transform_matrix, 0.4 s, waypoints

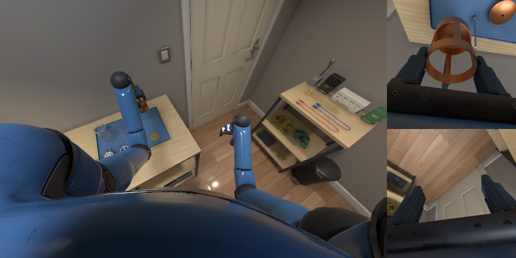R 517 -139 971, 20 4 -98, -9 100 2, 94. L 558 427 1127, 35 19 -92, -56 83 -4, 75. Base. Camera 98 11 1686, 50 9 -86, 18 -98 0
right matrix: -0.976 -0.087 0.200 0.517 -0.081 0.996 0.038 -0.139 -0.203 0.021 -0.979 0.971; gripper: 0.094
left matrix: -0.752 -0.558 0.352 0.558 -0.525 0.829 0.193 0.427 -0.400 -0.040 -0.916 1.127; gripper: 0.075
base: 0.000 0.000 0.000

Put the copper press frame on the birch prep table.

right matrix: -0.976 -0.087 0.201 0.517 -0.081 0.996 0.037 -0.138 -0.203 0.020 -0.979 0.972
left matrix: -0.833 -0.374 0.407 0.482 -0.280 0.920 0.273 0.547 -0.477 0.114 -0.872 1.164; gripper: 0.065
